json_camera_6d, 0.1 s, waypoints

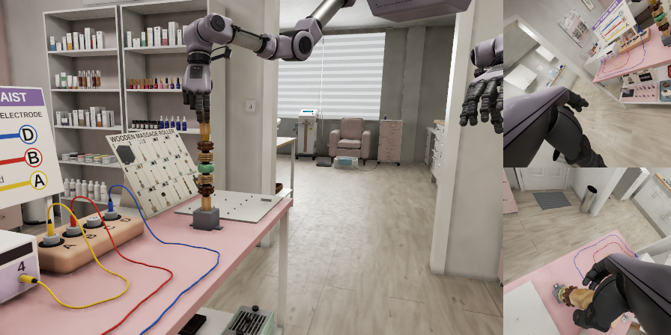R -134 -153 1039, -2 84 54, 2 54 -84, 43, tips 16 18 124, 23 76 125, 5 76 126, -11 40 66, -27 38 59. L 493 -92 765, -7 100 -6, 86 9 50, 96, tips 15 12 123, 26 -105 124, 5 -106 125, -16 -106 122, -40 -102 103. Base. Camera 1141, 1 -98 -18
{"right": {"position": [-0.134, -0.153, 1.039], "rotation": [0.999, 0.007, 0.032, 0.024, 0.542, -0.840], "gripper": 0.043, "thumb": [0.016, 0.018, 0.124], "index": [0.023, 0.076, 0.125], "middle": [0.005, 0.076, 0.126], "ring": [-0.011, 0.040, 0.066], "little": [-0.027, 0.038, 0.059]}, "left": {"position": [0.493, -0.092, 0.765], "rotation": [-0.501, 0.016, 0.865, 0.862, 0.095, 0.498], "gripper": 0.096, "thumb": [0.015, 0.012, 0.123], "index": [0.026, -0.105, 0.124], "middle": [0.005, -0.106, 0.125], "ring": [-0.016, -0.106, 0.122], "little": [-0.040, -0.102, 0.103]}, "base": [0.000, 0.000, 0.000]}

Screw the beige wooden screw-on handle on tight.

{"right": {"position": [-0.132, -0.153, 1.041], "rotation": [0.868, -0.079, 0.490, 0.454, 0.525, -0.720], "gripper": 0.044, "thumb": [0.016, 0.018, 0.124], "index": [0.024, 0.076, 0.125], "middle": [0.005, 0.076, 0.126], "ring": [-0.011, 0.040, 0.066], "little": [-0.027, 0.038, 0.059]}, "left": {"position": [0.493, -0.093, 0.765], "rotation": [-0.508, 0.016, 0.861, 0.859, 0.093, 0.504], "gripper": 0.096, "thumb": [0.015, 0.012, 0.123], "index": [0.026, -0.105, 0.124], "middle": [0.005, -0.106, 0.125], "ring": [-0.016, -0.106, 0.122], "little": [-0.040, -0.102, 0.103]}, "base": [0.000, 0.000, 0.000]}
